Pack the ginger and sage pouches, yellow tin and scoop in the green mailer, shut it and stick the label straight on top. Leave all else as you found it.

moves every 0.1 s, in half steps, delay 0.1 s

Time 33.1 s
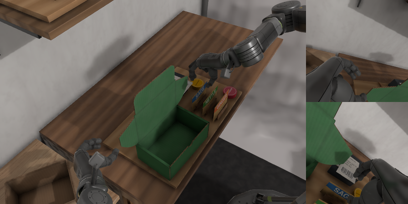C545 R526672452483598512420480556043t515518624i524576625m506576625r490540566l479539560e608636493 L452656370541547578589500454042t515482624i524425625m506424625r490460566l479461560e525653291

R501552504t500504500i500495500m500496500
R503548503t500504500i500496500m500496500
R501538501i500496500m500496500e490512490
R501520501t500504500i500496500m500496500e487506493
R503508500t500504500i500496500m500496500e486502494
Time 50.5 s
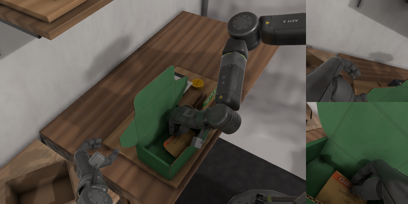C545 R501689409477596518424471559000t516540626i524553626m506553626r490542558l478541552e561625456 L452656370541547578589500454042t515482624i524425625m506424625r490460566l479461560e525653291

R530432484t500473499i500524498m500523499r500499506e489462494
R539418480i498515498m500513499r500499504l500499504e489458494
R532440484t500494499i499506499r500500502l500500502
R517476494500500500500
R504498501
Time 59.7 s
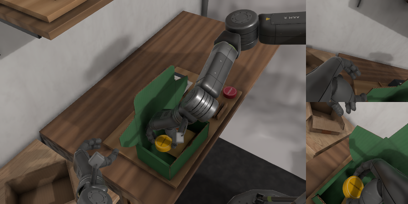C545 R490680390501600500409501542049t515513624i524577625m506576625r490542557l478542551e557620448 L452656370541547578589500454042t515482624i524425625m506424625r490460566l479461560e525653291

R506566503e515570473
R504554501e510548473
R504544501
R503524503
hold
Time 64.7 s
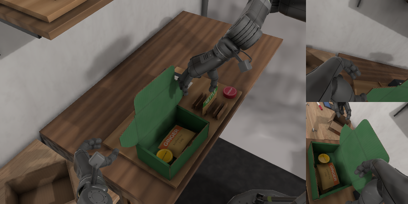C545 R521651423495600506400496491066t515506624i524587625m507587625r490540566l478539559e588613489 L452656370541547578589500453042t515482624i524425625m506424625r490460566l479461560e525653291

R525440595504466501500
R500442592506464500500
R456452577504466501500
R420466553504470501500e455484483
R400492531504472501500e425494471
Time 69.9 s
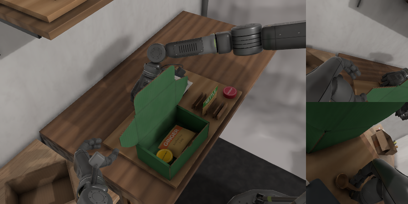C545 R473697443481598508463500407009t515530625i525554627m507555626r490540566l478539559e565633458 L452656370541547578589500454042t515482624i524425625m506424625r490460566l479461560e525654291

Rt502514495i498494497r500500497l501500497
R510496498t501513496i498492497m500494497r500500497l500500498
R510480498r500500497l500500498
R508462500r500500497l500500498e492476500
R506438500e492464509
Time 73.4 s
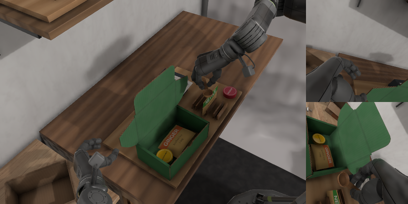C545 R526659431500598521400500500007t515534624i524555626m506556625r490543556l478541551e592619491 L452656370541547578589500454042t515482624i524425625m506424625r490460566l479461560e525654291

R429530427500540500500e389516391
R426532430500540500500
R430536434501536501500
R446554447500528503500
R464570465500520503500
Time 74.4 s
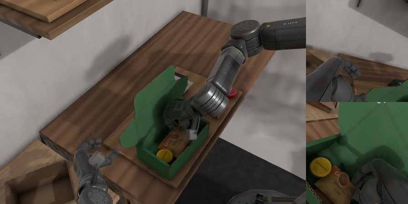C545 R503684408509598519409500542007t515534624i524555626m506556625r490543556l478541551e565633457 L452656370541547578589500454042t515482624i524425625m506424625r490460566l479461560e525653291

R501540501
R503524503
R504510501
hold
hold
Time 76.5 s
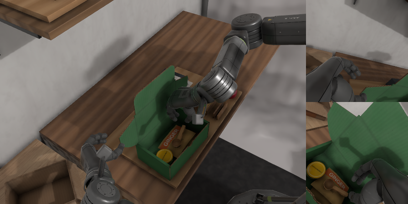C545 R507669408504599513410498545028t515524624i524567626m506567625r490542558l478540554e565628461 L456656375541547578588500453042t515482624i524425625m506424625r490460566l479461560e526655292

R543442542471512522500t500496500r500497504
R541444541469512523500r500498503l501499504
R543444539471512524500r500499503
R541444538472512523500e550500549
R543446539472512523500r500500502e553498546
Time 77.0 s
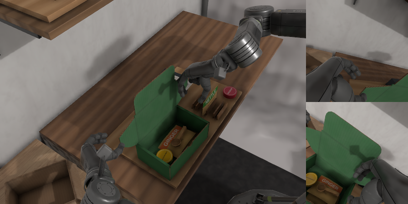C545 R516653417484598488416493554043t515518624i524576626m506575625r490539564l479539559e578630477 L456656375541547578588500453042t515482624i524425625m506424625r490460566l479461560e526655292

R541446541471512522500r500501502
R539452541471510522500
R534460542472510523500
R526478545471512524500
R517496548469512523500
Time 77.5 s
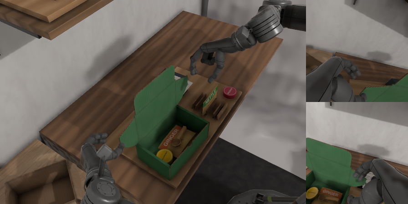C545 R524641426464587468424492564043t515518624i524576626m506575625r490540566l479539559e596631490 L456656375541547578588500453042t515482624i524425625m506424625r490460566l479461560e526655292

R505518552469512523500
R496534555471512524500
R489548557471512524500e586530506
R485554558471512524500
R485556558471512524500
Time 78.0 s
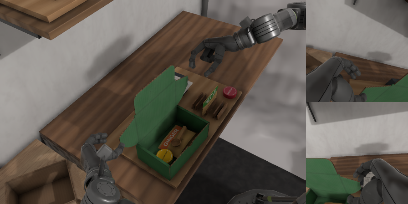C545 R522646438444568452432495573043t515518624i524576626m506575625r490540566l479539559e621637496 L456656375541547578588500453042t515482624i524425625m506424625r490460566l479461560e526655292

R486554554472510523500
R491544544478508520500
R493534533483506514500
R499518518490504507500
hold
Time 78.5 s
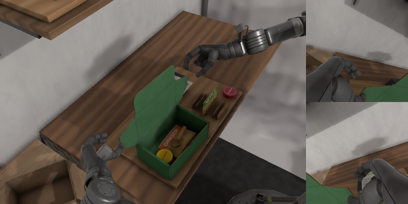C545 R518656449431548445438500578043t515518624i524576626m506575625r490540566l479539559e637643494 L456656375541547578588500453042t515482624i524425625m506424625r490460566l479461560e526655292

hold
hold
R491504489500502503500t500505500i500494500m500495500 L514504514t500496500i500504500m500504500
R479506476 L524506527
R467508462t500505500i500494500m500495500 L539508541t500496500i500504500m500504500
R463506455t500504500i500494500m500495500e425536474 L541506546t500497500i500504500m500504500
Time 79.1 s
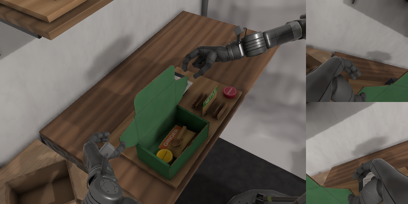C545 R516656447430547446439500579035t515521624i524571626m506572625r490540566l479539559e635647492 L458657377542547578588500453037t515479624i524428625m506427625r490460566l479461560e527656292

R467506456t500504500i500494500m500495500e429532472 L541506546t500497500i500504500m501504500
R474504463t500504500i500494500m500495500 L534502536t500497500i500504500m501504500
R486504480t500505500i500493500m500495500 L521500521t500497500i500504500m500504500
Rt500505500i500494500m500495500 L511500508t500497500i500504500m500504500
Rt500505500i500493500m500495500 Lt500497500i500504500m500504500
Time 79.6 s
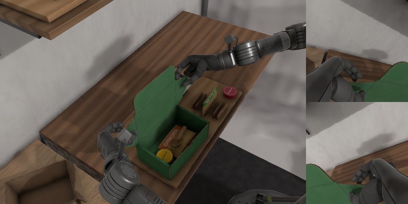C545 R508657438430547446439500579021t515527625i524562626m506564625r490540566l479539559e623653487 L465657386541547578588500453027t515475624i524434625m507433625r490460566l479461560e529659293

Rt500505500i500493499m500495500 Lt499497500i500504500m500504500
R504500501t500505500i500493499m500495500 Lt499496500i500504500m500504500
Rt500505500i500495500m500495500 Li500505500m500504500
Rt500505500m500495500 Lt500496500i500505500m500504500
Rt500505500m500495500 Lt500496500i500505500m500504500
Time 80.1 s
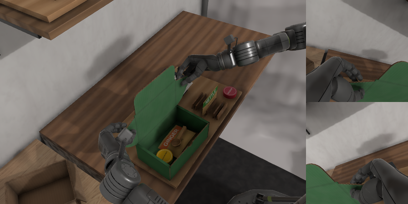C545 R508657438430547446439500579004t515535625i524552626m506556625r490540566l479539559e623653487 L465657386541547578588500453015t515470624i524440625m506440625r490460566l479461560e529659293

Rt500502499i499497499m500499500 Lt500496500i500505500m500505500
Rt501508497i498494498m500498498r500500499l500500499 Lt500496500i500505500m500505500
Rt501514495i497492497m499495497r500500497l500500497 Lt500496500i500505500m500505500
R504502501500502500500t502518493i497491496m499493496l501500497 L504500501500498500500t500496500m500504500
R506502500500516500500t502516494r500500497 L506502500500484500500t500496500m500501500
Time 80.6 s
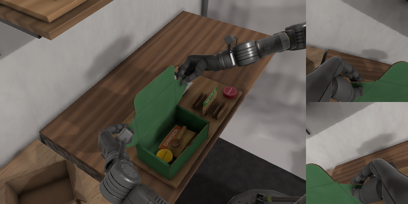C545 R508657438430547446439500579000t515538624i524551626m506553625r490540565l479539558e623653487 L465657386541547578588500453002t515464624i524448626m507447625r490460566l479461560e529659293

R507502496500530500500t502517494i498490496r500500497l501501497 L508502497499470499500t501495498i499503498m499502498l500500499
R508502491500538500500t502516494 L514502494500460500500t501489496i498506498m499506497r500500497l500500497
R510502490500540500500m500493496r500500497l500500498e448548441 L514500494500460500500t502484493i498508496m499509495
R510502490500542500500r500500497l500500498e444544437 L516500496500460500500t502485494i498507497r500500497l501500497
R510502490500542500500e441542431 L516500498500460500500t502485495i498507497m499510495r500500497l501500498
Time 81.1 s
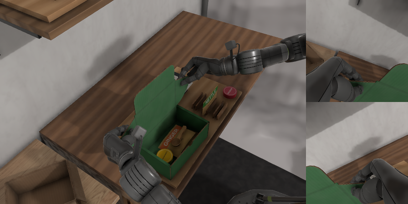C545 R509657437420547463458500591000t514538624i524550626m506553625r490540560l479540554e618662478 L466658386522547586597500475000t515462624i523450625m506447625r490460564l479461558e535662288

R511502489500542500500e440538427 L518500498500460500500l501500498
R511502486500542500500t503516494m499491496r500501498l500501499 L521500498500460500500r500500497l500500498
R510502484500540500500 L521500498499458501500
R508502483500540500500 L523502500499458501500r500499497l500500498e544546552
R505502480500540500500r499501499l500501499 L524502501500460500500
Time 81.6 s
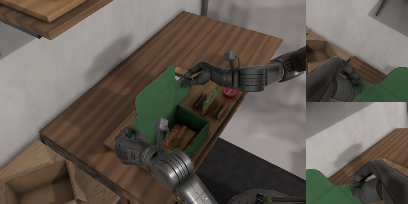C545 R510657435412547493492500600000t514539624i524550626m506554626r491541557l479541552e607671462 L469657385492547588600500509000t514462624i523450625m506446626r490460560l479460554e546672293

R505502477500538500500 L527502504500462500500m500511494r500499498l500499498
R503502472500532500500 L530502507500468500500
R500502469501526501500r500502499e461510417 L535502512500474500500
R495502468501520501500e469510417 L536502518500480500500i498508497r499499499l500499499
R490502468500514500500e472504428 L534502522499486499500
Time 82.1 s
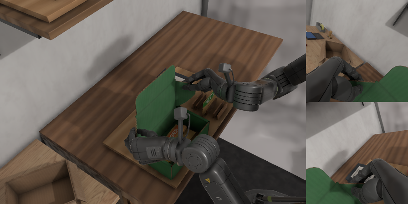C545 R511657430414547520522500597000t515539624i524551626m506553625r490542556l478542551e596674445 L473657384466547581592500539000t515461624i524449625m507447625r490459557l479460552e558681307

R487502470500508500500e467492454 L531502525499492499500
R486502475i496488495m500494497e469486475 L526502525i497511496m499508496r500499499
L519504521
R493502490m500496498
hold
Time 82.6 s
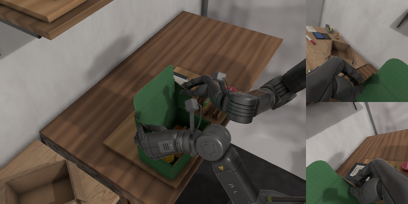C545 R509657425416546528531500595000t517538624i525554627m506552624r490543556l478542551e592674435 L478657386458547578588500547000t517462624i524447627m507449625r490458556l478459551e563684315

R496502493
Rt499515494 Lt499485494i497511495m498507496r500499500
hold
hold
L509502514500506500500
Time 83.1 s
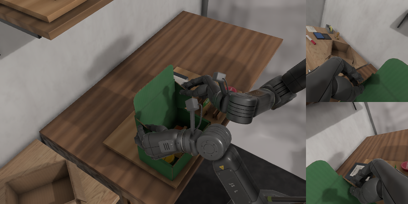C545 R509657425416546528532500595000t517539624i525554627m507552624r490543556l478542551e592674435 L478657386458547578588500548000t516462624i524446626m506449624r490457556l478459551e563684315

hold
Lt499486495m500507497
hold
hold
Rt498515495
R500504492 L514504511
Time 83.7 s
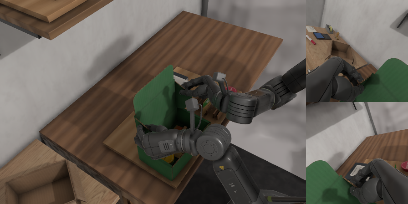C545 R509657425416546528532500595000t517539624i525554627m507552624r490543556l478542551e592674435 L478657386458547578588500548000t516462624i524446626m506448624r490457556l478459551e563684315

R506508486 L521508507t498486494
R514514477 L530514501
R521522470 L537522494
R528534466 L542532488e532502456
R532546464500492497500 L545546483499508499500
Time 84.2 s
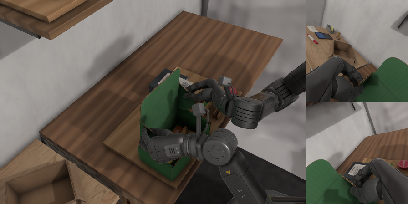C545 R513659422415545528532500595000t516539624i525555627m507553625r490543556l478542551e594675434 L482659383458546578588500548000t516462624i524446626m506448625r490457556l478459551e568684312

R531558469499490496500e541524478 L541558481497510497500
R528568471499488496500e560530467 L537568483497512497500
R521570479e566530458 L528570488
R515564484e559524460 L523566494i497512496m500506497
R510550490e539514468 L517554500
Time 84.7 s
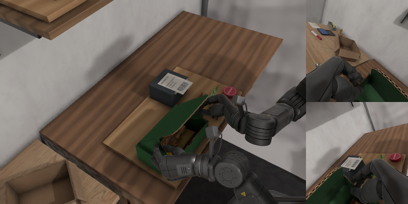C545 R521671416414545525529500596000t514538625i525555627m507552625r490543556l478542551e607682428 L489671377460546580590501544001t514463624i524446626m506448625r490457556l478459551e581684299

R506536494i495484494m499496498 L511538503
R501522496 L509524506
hold
R497502500t503516494 L504504510
R497488503 L500488511t502483494i496512495m499505498
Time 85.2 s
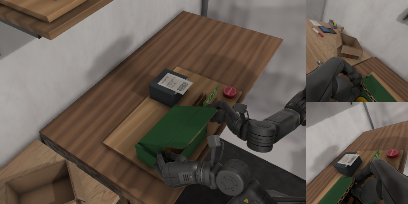C545 R522676415414545525528500596000t513538625i524554627m506552625r490543556l478542551e613684425 L490676376460545580590501544001t513464624i525447626m507449625r490457556l478459551e586683297

R496482504 L500484511
L502490510
hold
hold
Rt504516494i496484494m500497499 L506504508499504499500
Le502504513
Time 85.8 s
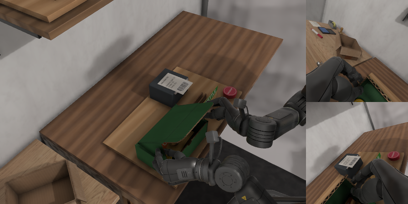C545 R522673416415546525528500596000t513538625i524554627m506552624r490543556l478542551e612684425 L489673376461546580590501544000t514464624i524448626m506450625r490457556l478459551e583683298

R499504499 Lt503482494m500503498e522510538
Le535514556
R499504499 Le533510560
Le530508563
Rt502511496i498490496m500499499 Lt502489497i498509497m499503499e522504555
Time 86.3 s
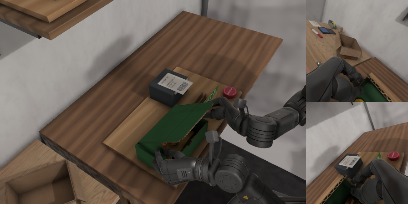C545 R522673416415546525528500596000t514537625i524553626m506551624r490543556l478542551e612684425 L489673376461546580590500544000t514463624i524447626m507449625r490457556l478459551e590685308

R497502500t501503499i500498499m500499500 L503504508t500498499i499502499m500501499
R496500501t500499500i500501500m500501500 L502502510t500501500i500499500m500499500
Rt500499500i500502501m500502501 L502502510t500502500i499499500m500498500e477502489
R499504499500494500500t500499500i500505501m500503500 L504504507499506499500t500502500i500499500m500498500
R507506493501488501500t500499499i500507501m500503500 L513506498501512501500t500503500i499499500m500498500e478496448
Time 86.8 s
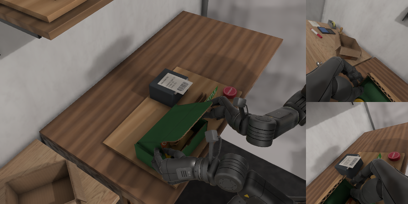C545 R522673416415546524528500596004t514534625i524553627m506552624r490543556l478542551e612684425 L489672377461546580590500544004t514465624i525444627m506447625r490457556l478459551e594686315

R521508487501480504500t501495500i499510500m500507500r500499502l500499501 L520508488504518501500t500506500i500490500m500492500r500501502l500501501e479488415
R534508480502472510500t501490500i499511497m500512501r500496503l501497503 L529508476509528503500t501511500i499485499m500486500r500500504l501503503
R542506483503464511500t501486500i499519496m500517501r500499505l501498505 L528506469510534504500t501515500i499482497m500483500r500501504l501502505
R538502498502460510500t500486500i500516498m500517501r500499503l500499503e549496576 L515500467509540503500t501517500i499485498m500482500l500501503
R534496514500458506500t500492500i500509500m500511500r500501505l500500502e545486591 L497494469506540500500t500518500i500486499m500482500r500503504l500500502
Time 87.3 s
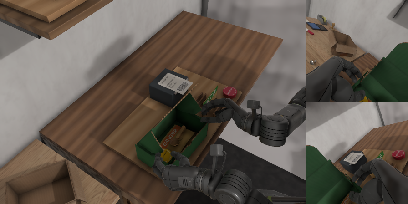C545 R526673412409541509510500600027t515525625i523568625m506565625r490540559l479539554e620685433 L494674373476542587596500527031t515476625i524429626m506433625r490457560l479461554e591681294

R527492524499460504500l500501503e541476599 L486490472503540500500t500518500i500486501m500482501r500502504l500500502
R529490525500460503500r500501503e541470596 L484488473503540500500t500518499i500484500m500483500r500501505
R527486521504466501500r500500502l500500503e529468582 L486488480503538500500t500517499i500484500m500483500r500500502l501500502e376360390
R526484517509470503500 L487488485501536499500t500513498m500486499r500500502e368340415
R520478508516482501500 L472486495494528494500t500506499l500500502e369352453
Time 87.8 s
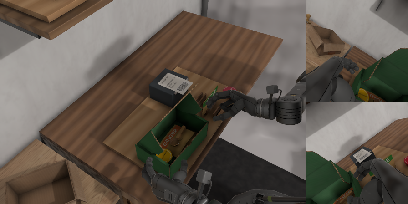C545 R533671415410539478476499597045t515517625i523577625m506576625r490541564l478540558e633679457 L493671366506539592600500493086t515505624i524404625m507404626r490460565l479461558e566657261

R513474498528496500500r500499501l501500501 L448484502484522487500i500496500m500496500e385400494
R508466489537508500500 L435480515476522485500e407466532
R507466484540512500500 L435476526473526482500e420512559
R507462487538512498500 L440476536473526482500
R507456490540512500500 L440476542473524482500
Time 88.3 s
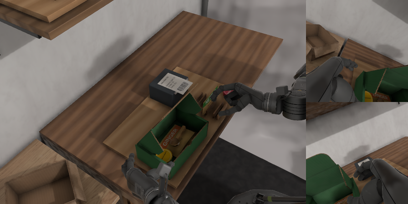C545 R536664414411544485473477593045t515517625i523577625m506576625r490540566l479539560e630678458 L480668367530548582595487472096t515511623i524396625m507395625r490460566l478461559e541639260

R508442494540510497500 L447480546473522482500
R507422499538508495500e447516445 L454484550472522483500
R499410496538506493500e433510440 L462490556472524483500
R490414487539504488500e413502440 L467494560472524483500
R473432468538498484500e396488443 L472498563473522485500
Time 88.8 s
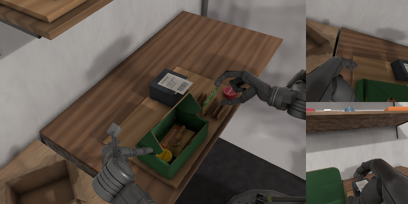C545 R537647413413548508478448582045t515517625i523577625m506576625r490540566l479539560e619681447 L468664377554558561584465459096t515511623i524396625m507395625r490460566l478461559e520641284

R456460448535494481500e400484442 L477500564473522485500
R444478434532490478500e406478439 L492502568472524483500
R441490428531488477500e401464453 L508504572470524485500
R441492426529486478500e385442474 L530506575472522486500
R441492426531486477500e374420486 L552508576474520486500
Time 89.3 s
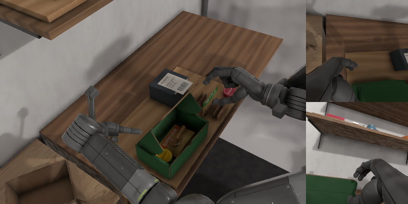C545 R525637401421558519464431563045t515517625i523577625m506576625r490540566l479539560e596677434 L464665392573560533568443454096t515511623i524396625m507395625r490460566l478461559e507633315

R448492435527490479500e391418488 L566512573476520485500
R460494449520492483500e419430485 L573514569477518486500
R477498469511494489500e452456489 L567512560482516490500
Re479480493 L557512548486512492500
R503500497 L540506531490508496500
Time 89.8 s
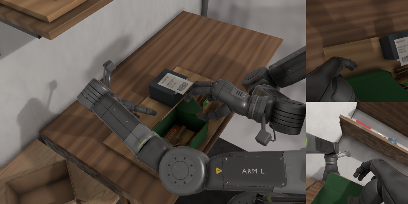C545 R513636387429566526449427544045t515517625i523577625m506576625r490540566l479539560e574661432 L478667409584554509552426457096t515511623i524396625m507395625r490460566l478461559e507628338

hold
hold
hold
hold
R492498514496500496500t500504500i501498501m500497500e487486510
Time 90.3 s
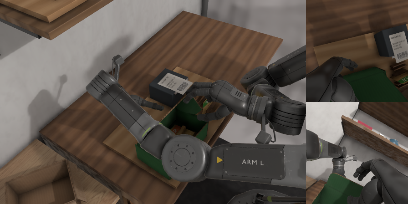C545 R513636386429566526448427544045t515517625i523577625m506576625r490540566l479539560e574660432 L482668412585553503549423459096t515511623i524396625m507395625r490460566l478461559e508627342

R476494527490498490500t500506500i501496501m500495500e479472524
R459500541487498485500i500496500m500495500e475462540
R454510544487496485500t500505500i500494500m500495500e479460547
R461526537491498489500t500505500i500494500m500495500e489468545 L506500500
R475534526t500505500i500495500m500495500e500486531
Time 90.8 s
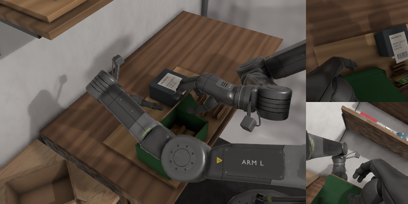C545 R506636392435574520441435548034t515523625i524572625m506571625r490540566l479539560e570654440 L482668412585553504549424459096t515511623i524396625m507395625r490460566l478461559e508627342

R490526513t500505500i500494500m500495500
Rt500506500i500494500m500495500
Rt500505500i500494500m500495500
Rt500506500i500494500m500495500
Rt500506500i500494500m500495500
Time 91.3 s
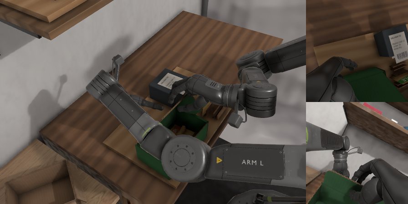C545 R502641396437575518439437549017t515531625i524562626m506563625r490540566l479539560e571653445 L482668412585553504549424459096t515511623i524396625m507395625r490460566l478461559e508627342

Rt500506500i500494500m500495500
Rt500506500i500494500m500495500
Rt500506500i500493500m500495500
Rt500504499m500495499
Rt501509497i498495498m500497499l500500499
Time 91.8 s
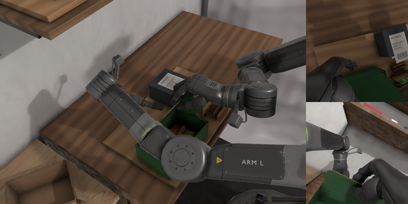C545 R502641396437575518439437549001t515539625i525554627m506555626r490540566l479539560e571653445 L482668412585553504549424459096t515511623i524396625m507395625r490460566l478461559e508627342

R501502501t502522491i496489495m499493496r500500498l500500498
R503504500501500501500t504533483i495484492m499488492r500500497l500500497 L507502499
R513508493509500511500t505535482i496483491m499486491r500500497e504512490 L514506491499498499500
R522516486516500521500i497481491r500500497l501500497e510518490 L521512484499498496500e497508477
R528524483520500525500t505532483r500500497e517526489 L527518476499498496500
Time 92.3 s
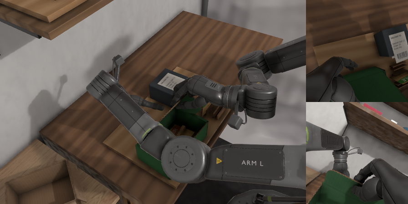C545 R503641395435573520441435548000t514542624i520554626m506553625r490540563l479539557e571654444 L483668412585553504549423459096t515511623i524396625m507395625r490460566l478461559e508628341

R527526481521500527500r500500497l501501498e524530487 L529518476499498499500
R525528483521500527500r500500497l500500498e530538484 L528516477500498500500
R524526484521500527500e530536484 L521510484503498503500
R520524488523500528500r500501497l500500498e530532490 L514508491
R511518494523500528500e527526493 Lt499500500
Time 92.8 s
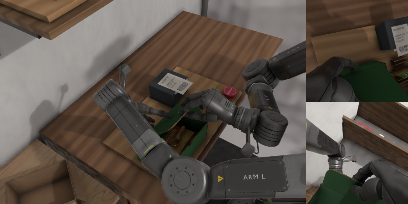C545 R508646391421553531458416535000t515542624i525554626m506553625r491540559l479540554e578662442 L488672407586552505549423460096t516511623i524396625m507395625r490460566l478461559e507633331

R507516499523500528500e524522496 L506502500t498500500
R506516500523500528500r499501499l500501499e514512500
R506518500526500531500e504502501
R504520499527500532500e504504499 Lt498500500
R506524497527500532500m499486492r500502499l500501499e508510494
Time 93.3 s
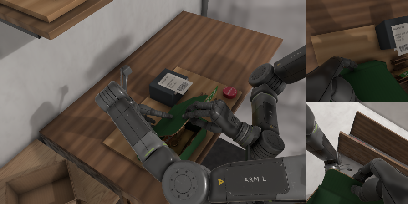C545 R510649389411526538479404517000t515542624i525554626m506553625r490541557l479541552e584667443 L489672406585552506549423460096t516510624i524396625m507395625r490460566l478461559e508633331

R507524499526500534500e504506493
R507524499526500534500
R504524501526500534500e496500490 Lt498501499
R501524501529500534500e498504484 Lm499501500
R501526501527500532500e497504480
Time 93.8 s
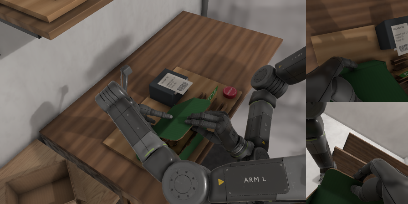C545 R511653388409493540506400496000t516542624i525555626m509553625r490543556l478542551e587669442 L489672407585552506550423460096t515510624i524396625m507395625r490460566l478461559e508633330

R500528503519500524500e501506476 Lm499502500
R500534503510500513500e508512472
R499536504506500506500e507512473
R497538509503502503500t502531484i494479490m496485491 Lt501500500
R492538514501502501500 Lm499504501
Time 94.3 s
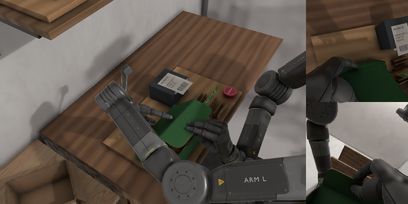C545 R512660387412472537523404482000t516543624i525555626m509554625r490543556l478542551e590672438 L489672407585552506550423459096t513511623i524396625m507393624r490460566l478461559e508633330

R489534514 Lt501500501m499505502
R490522513e500504480 Lm498506502
Lm498507502
hold
R497504509t506533483i497482491m501486492 Lm498508501
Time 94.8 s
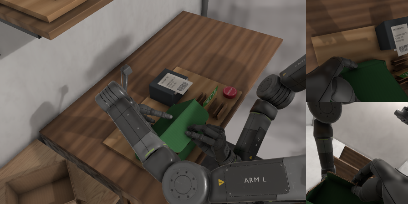C545 R511666388412470537524405481000t513541624i523553626m504554624r490543556l478542551e591673435 L488672407585553506550424459096t515511623i524396625m507393625r490460566l478461559e508633330

R497504509499502499500
Lm498509501
hold
Lm497509502
hold
Rt506528487i499482492m502486493 Lm497510502
R496506510494502494500t502512496i500493498m501495498
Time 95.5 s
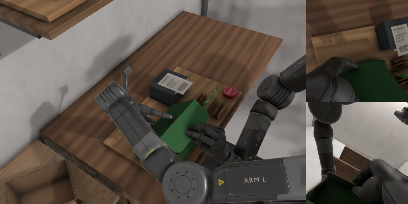C545 R511666388412470537524405481000t513541624i521553625m503554624r490543556l478542551e591674435 L488672407585553506550424459096t515511623i524396625m507394625r490460566l478461559e508633330

R496508510490502487500t500499500i501500500m499500500
R496512510486502483500i501501500m498501500 Lm498510501
R496512510484502482500t500499500i499502500m499501500 Lm498510501
R496514510483502480500t500499499i499502499m499501499 L508502497
R497514509481502476500t501497499i499503499m499502499 L508502497499500501500m499510501
